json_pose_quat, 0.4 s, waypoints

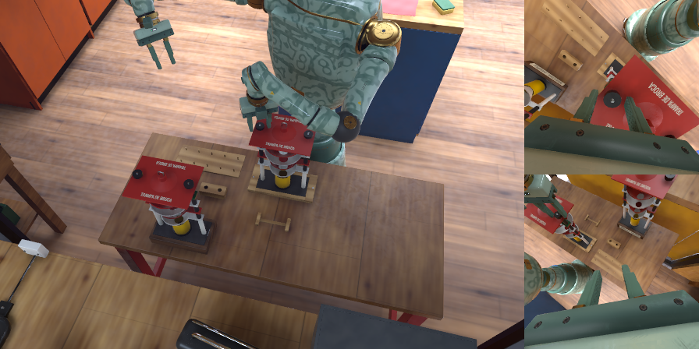R 488 -288 465, 20 49 -85, 93 -37 0, 36. L 425 40 327, -1 0 -100, -78 63 1, 48. Base. Camera 1120 629 1365, -43 -37 -82, -61 79 -3
{"right": {"position": [0.488, -0.288, 0.465], "rotation": [0.155, -0.796, -0.539, -0.229], "gripper": 0.036}, "left": {"position": [0.425, 0.040, 0.327], "rotation": [0.005, 0.432, -0.902, -0.001], "gripper": 0.048}, "base": [0.000, 0.000, 0.000]}

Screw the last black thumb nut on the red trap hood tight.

{"left": {"position": [0.418, 0.037, 0.368]}}
